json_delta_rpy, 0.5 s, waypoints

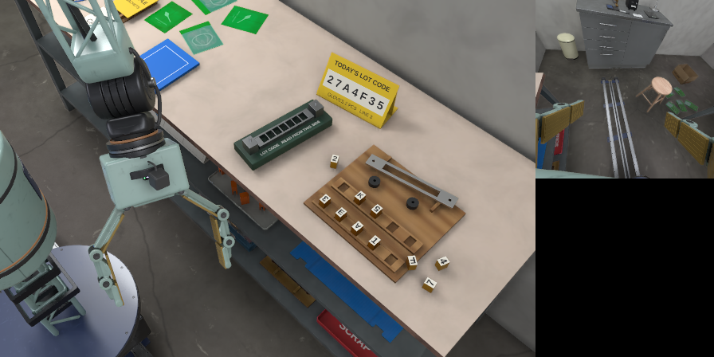R 201 -563 1096, -28 -58 -77, -95 30 12, 176. Base. Camera 67 -981 1986, 37 44 -82, 74 -67 -3

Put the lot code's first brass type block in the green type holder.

{"arm": {"position": {"x": 0.3, "y": -1.1, "z": -0.9}, "rotation": {"roll": 0.2, "pitch": 0.1, "yaw": -0.1}}, "base": {"forward": -0.2, "left": 8.5, "turn_left": 0.0}}
